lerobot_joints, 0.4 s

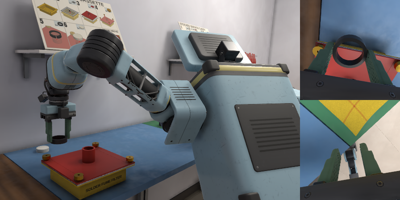R joints 132 51 -88 130 -80 94 -96, 397 -199 91, 0 -1 -100, -9 -100 1, 35. L joints 66 133 -51 110 121 -70 13, 263 616 131, 0 1 -100, 46 -89 -1, 57. Torso joints 305. Base. Camera -659 612 410, 93 -34 -15, -34 -94 4
{"right_j1.pos": 132.0, "right_j2.pos": 51.1, "right_j3.pos": -87.5, "right_j4.pos": 129.6, "right_j5.pos": -80.0, "right_j6.pos": 94.1, "right_j7.pos": -96.2, "right_grip.pos": 32, "left_j1.pos": 66.0, "left_j2.pos": 132.9, "left_j3.pos": -51.1, "left_j4.pos": 110.0, "left_j5.pos": 120.8, "left_j6.pos": -70.3, "left_j7.pos": 12.6, "left_grip.pos": 52, "t1.pos": 305.4, "forward.pos": 0.0, "left.pos": 0.0, "turn_left.pos": 0.0}

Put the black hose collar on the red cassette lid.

{"right_j1.pos": 132.0, "right_j2.pos": 51.2, "right_j3.pos": -87.5, "right_j4.pos": 129.6, "right_j5.pos": -80.0, "right_j6.pos": 94.1, "right_j7.pos": -96.2, "right_grip.pos": 32, "left_j1.pos": 80.8, "left_j2.pos": 138.5, "left_j3.pos": -54.5, "left_j4.pos": 121.7, "left_j5.pos": 118.1, "left_j6.pos": -77.3, "left_j7.pos": 17.6, "left_grip.pos": 49, "t1.pos": 305.2, "forward.pos": 0.0, "left.pos": -0.2, "turn_left.pos": 0.0}
